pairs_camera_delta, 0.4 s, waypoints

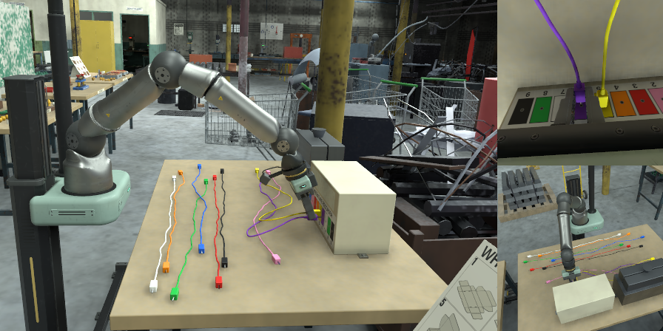R 175 136 1278, 35 89 29, -9 -27 96, 14. Base. Camera 533, 3 -96 -27

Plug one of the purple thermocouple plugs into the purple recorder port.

position x=+15 y=-1 z=+1 rotation rx=+0.0 ry=+0.1 rz=-0.1 grip=-14 | base forward=+0 left=+0 turn_left=+0.0
